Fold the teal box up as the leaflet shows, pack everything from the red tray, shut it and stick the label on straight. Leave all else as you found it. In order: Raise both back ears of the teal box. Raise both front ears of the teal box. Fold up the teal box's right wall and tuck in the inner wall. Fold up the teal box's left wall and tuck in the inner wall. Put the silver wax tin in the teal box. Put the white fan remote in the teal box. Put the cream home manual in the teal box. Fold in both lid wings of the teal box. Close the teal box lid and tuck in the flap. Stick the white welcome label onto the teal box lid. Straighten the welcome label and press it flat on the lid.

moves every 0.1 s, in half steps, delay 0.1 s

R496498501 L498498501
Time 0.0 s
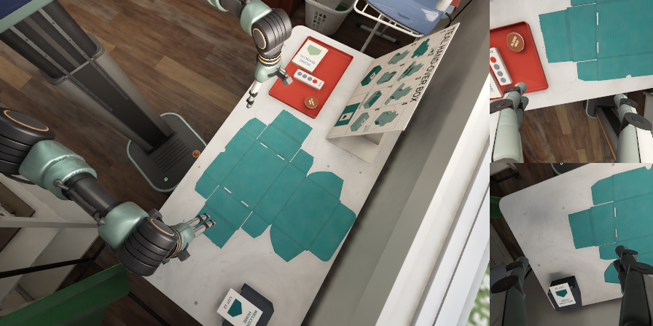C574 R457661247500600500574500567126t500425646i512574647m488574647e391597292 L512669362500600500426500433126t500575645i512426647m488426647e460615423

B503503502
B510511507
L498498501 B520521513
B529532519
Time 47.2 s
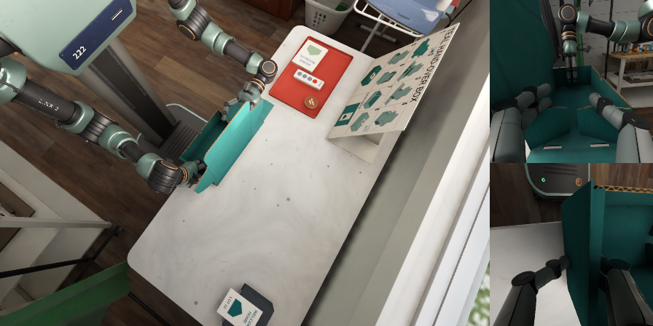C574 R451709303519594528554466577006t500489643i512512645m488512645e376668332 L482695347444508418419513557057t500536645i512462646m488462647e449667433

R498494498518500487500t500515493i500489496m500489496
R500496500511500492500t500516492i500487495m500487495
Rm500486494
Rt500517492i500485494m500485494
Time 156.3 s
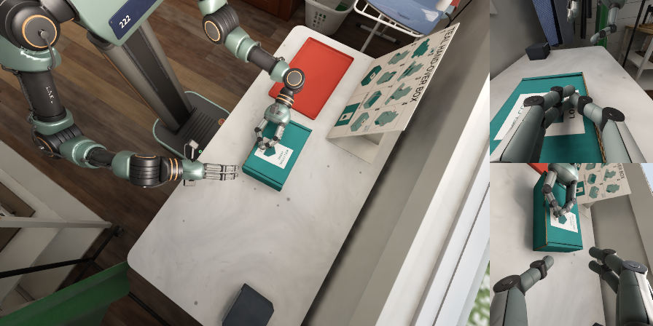C574 R481674297583555513555425463053t500465645i512534647m488534647e359655317 L509692323454534418417516553000t500506644i512498646m488497646e474659421

hold
hold
Lm500502500
hold
R499498504
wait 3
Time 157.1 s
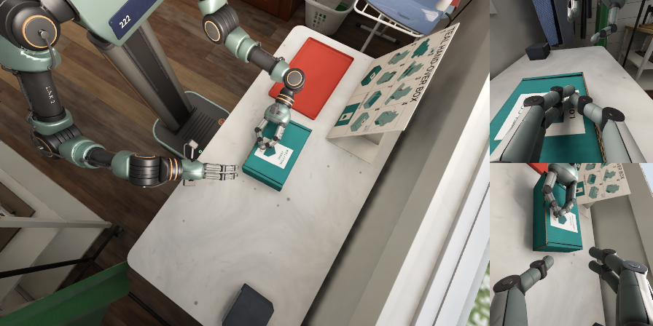C574 R481673297583555513555425463053t500465645i512534647m488534647e359655317 L509692323454534418417516553000t500506644i512498646m488497646e474659421

L500478504t500501500i500499500m500499500
L503454512500502500500t500510502i500489501m500489501
L516434532t500521501i500485500m500486500
L529436559500500500500t500522501i500479500m500479500
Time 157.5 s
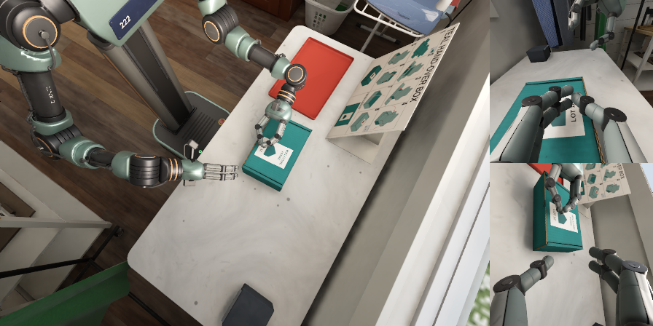C574 R481674297583555513555425463053t500465645i512534647m488534647e359655317 L509686324454534418417515553002t500511645i512492646m488492647e474659421

L542450579500498500500i500483500m500483500
L549464591
L547474587t500502500
L542478575
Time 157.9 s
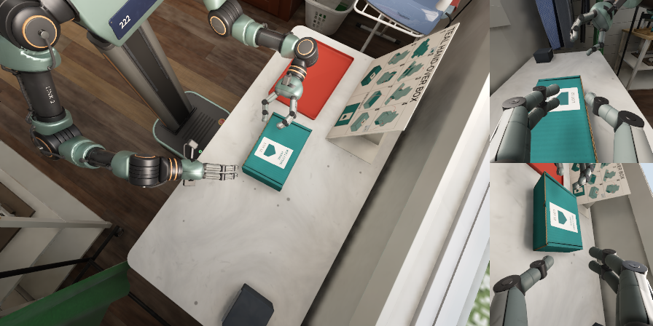C574 R481673297583555513555425463053t500465645i512534647m488534647e359655317 L519676341455534418416516553039t500530646i512474646m488474647e478662432

L529484557t500499500i500499500
L519488538
L508492519
hold
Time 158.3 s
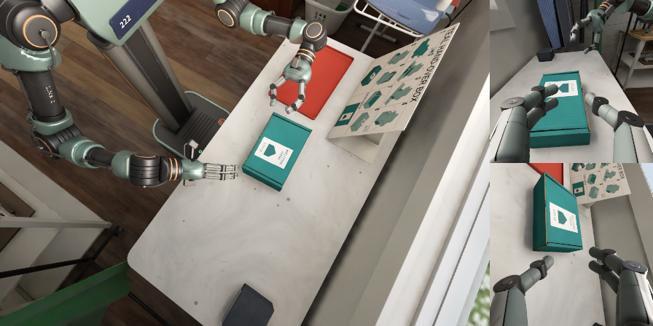C574 R481673297583555513555425463053t500465645i512534647m488534647e359655317 L525674351455534418416515553040t500529646i512473646m488473647e484662441

hold
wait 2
L499504478502500498500t500494500i500505500m500505500
L500510454503498496500
L499512440505496495500t500494500i500505500m500505500
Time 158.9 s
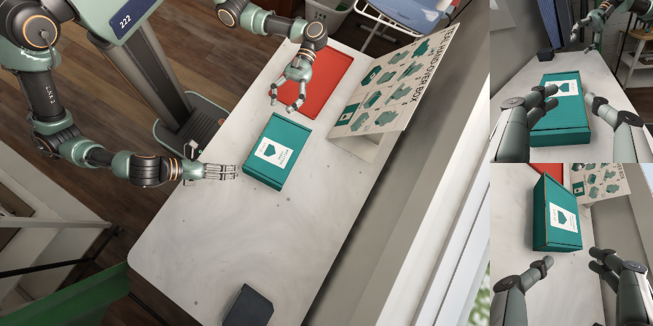C574 R481673297583555513555425463053t500465645i512534647m488534647e359655317 L525674350455535418416516553037t500528646i512473646m488474647e484662440

L498514436505496495500t500494500i500505500m500505500
L498514438505496493500t500494500i500505500m500505500
L500512437505496493500t500494500i500505500m500505500
L500512437505496493500t500494500i500505500m500505500
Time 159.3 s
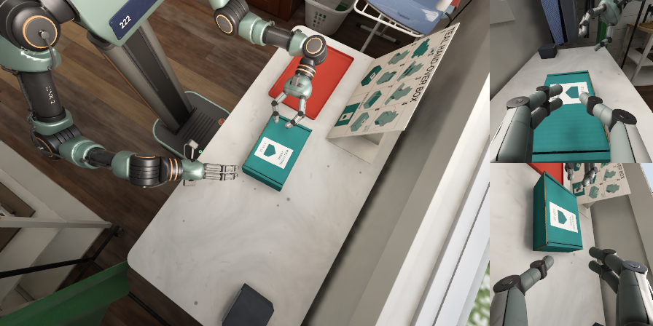C574 R481673297583555513555425463053t500465645i512534647m488534647e359655317 L525677336458539418416517551023t500520646i512480646m488480647e483659429

L500512436503496494500t500494500i500505500m500505500
L500514437503496494500t500494500i500505500m500505500
L498514438505496493500t500494500i500505500m500505500
L495520442505496493500t500494500i500505500m500505500
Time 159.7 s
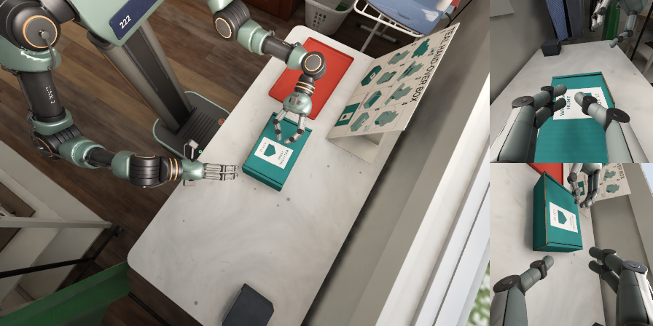C574 R481673297583555513555425463053t500465645i512534647m488534647e359655317 L525681323462543418415519550010t500512646i512486647m488486647e484654419

L491528447505496495500t500495500i500505500m500505500
L489534461505496495500i500505500m500505500
L489534473503496496500t500498500i500505500m500505500
L493530489t500498499i500501499m500501499
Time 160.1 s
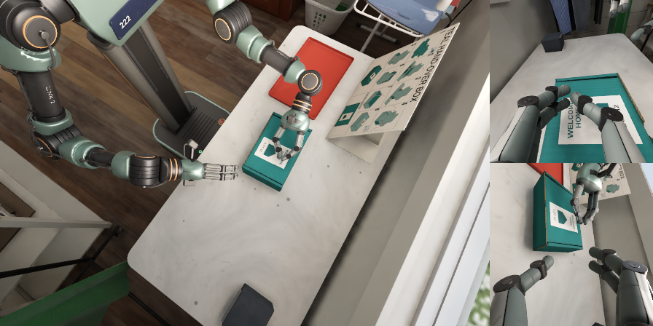C574 R481673297583555513555425463053t500465645i512534647m488534647e359655317 L524686311465548419415520549000t500506646i512491647m488491647e485649411

L496522499t500494497i500504498m500504498
L500514502t500488494i500508496m500509496
L500510504t500483490i500513494m500514494
L499510504t500489494i500508496m500509496
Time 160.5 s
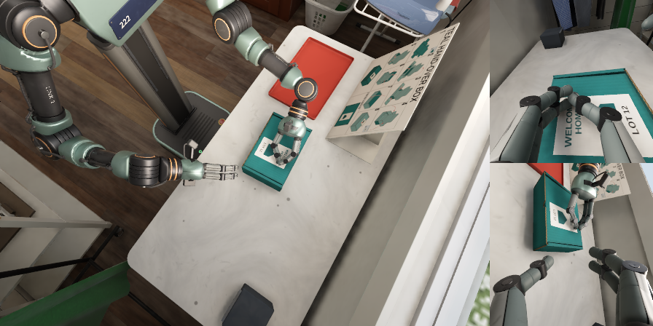C574 R481673297583555513555425463053t500465645i512534647m488534647e359655317 L523691309467548419415521548000t500503644i512494646m488494646e485648410

L497510506502500500500t500497499i500503499m500504499
L497510506t500501501i500500501m500501501
Lt500501500i500499500m500500501
hold
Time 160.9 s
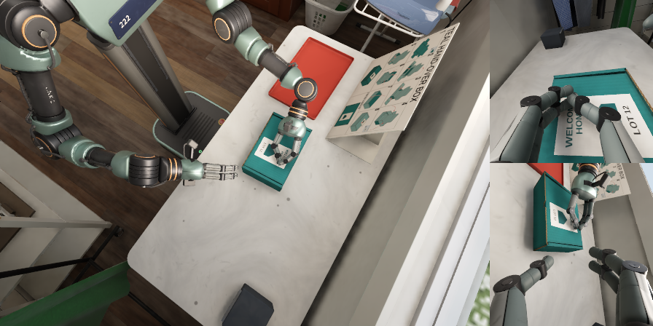C574 R481673297583555513555425463053t500465645i512534647m488534647e359655317 L523691309467548419415522548000t500502644i512495646m488495646e485648410

Lm500501500
Lt500498500i500501500
hold
L499506506t500499500
L499486508t500505500i500496500m500495500
L502462514t500517501i500486501m500485501
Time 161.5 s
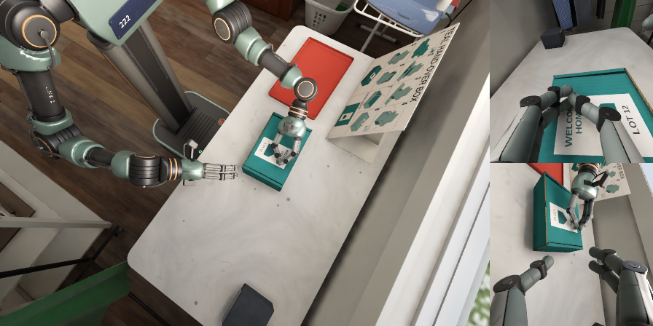C574 R481673297583555513555425463053t500465645i512534647m488534647e359655317 L523691309467549419415522548000t500503645i512494646m488494646e485648410

L510440535t500519500i500484500m500484500
L520436562t500520500i500483500m500483500
L527450585m500489500
L532466597
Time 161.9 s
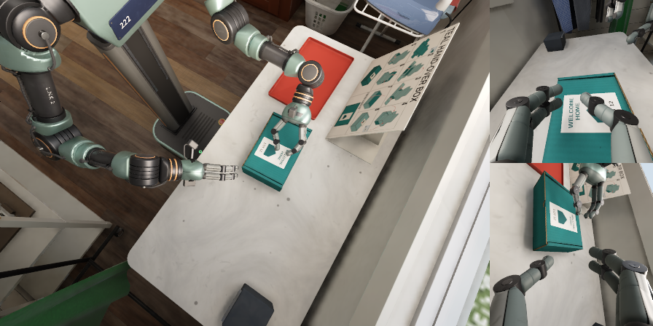C574 R481673297583555513555425463053t500465645i512534647m488534647e359655317 L526680318467549419415521548031t500525645i512477646m488477646e483652414

R500498502 L533478601
L535478601
L530478593
L524482580
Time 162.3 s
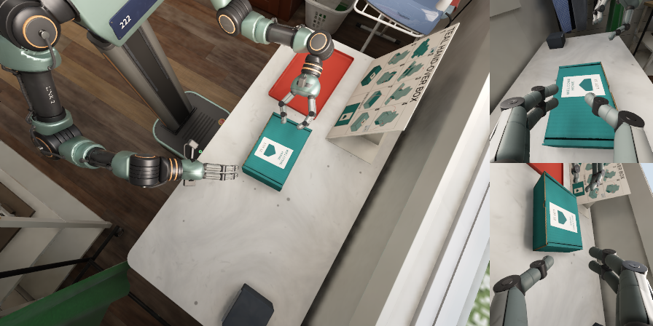C574 R481673297583555513555425463053t500465645i512534647m488534647e359655317 L533675339467549419415521548039t500529645i512473646m488473646e486657428

L518486560
L513490541
L506494519
hold
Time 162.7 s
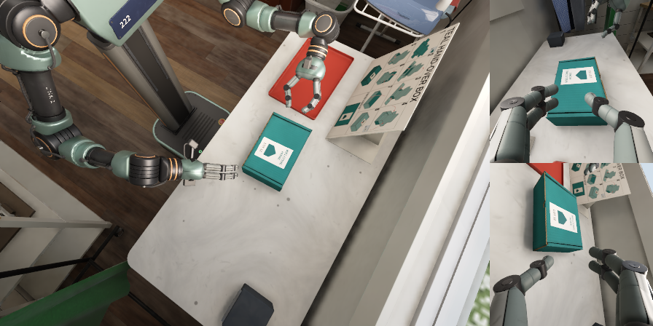C574 R481673297583555513555425463053t500465645i512534647m488534647e359655317 L537673350467549419415521548039t500529645i512473646m488473646e489658438

hold
hold
hold
hold
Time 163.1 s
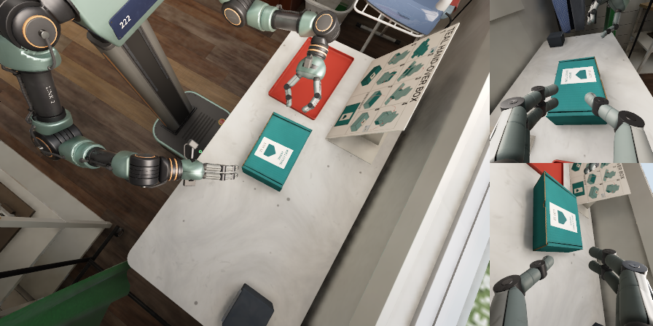C574 R481673297583555513555425463053t500465645i512534647m488534647e359655317 L537673350467549419415521548039t500529645i512473646m488473646e490658439

hold
hold
hold
hold
